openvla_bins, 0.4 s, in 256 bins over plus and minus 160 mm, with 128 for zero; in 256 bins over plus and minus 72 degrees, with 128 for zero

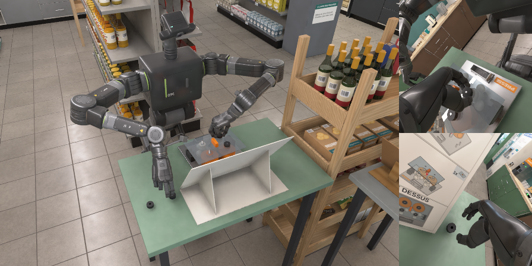R -124 219 1208, 1 78 63, 22 61 -76, 44, tips 15 17 124, 24 77 125, 6 77 125, -10 40 66, -21 39 59. L 95 6 1420, 1 78 63, 100 -4 3, 21, tips 14 -29 124, 23 -65 125, 6 -66 125, -10 -43 56, -22 -41 51. Base. Camera 992, -1 -78 -63

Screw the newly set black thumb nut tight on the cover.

128 128 128 128 128 128 118 128 128 128 128 128 128 128 128 128 128 128 128 128 128 128 128 128 127 129 192 180 16 129 127 128 128 127 128 128 128 128 128 128 128 128 128 128 128 128 128
